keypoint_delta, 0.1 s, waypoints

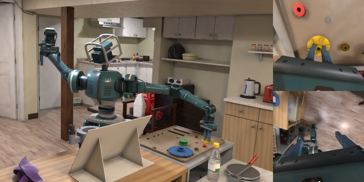R -570 185 1840, 0 100 0, -98 0 20, 110. L 512 631 1768, 1 100 -1, -50 1 86, 21. Base. Camera 652, 1 18 98, 100 -5 0

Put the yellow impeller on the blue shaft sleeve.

R500500500 L485471493504501495496501506 B500500500
